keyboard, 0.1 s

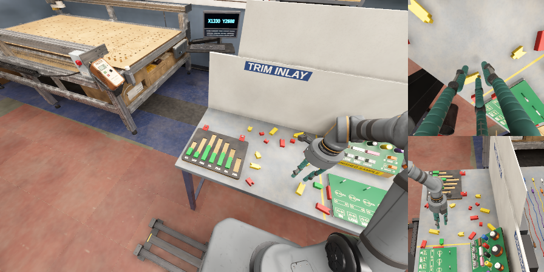R 426 628 306, -1 100 0, 37 0 93, 40. Base. Camera 680, 0 77 64, 100 0 0

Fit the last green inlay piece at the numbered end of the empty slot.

> d19 f1 s7 e8
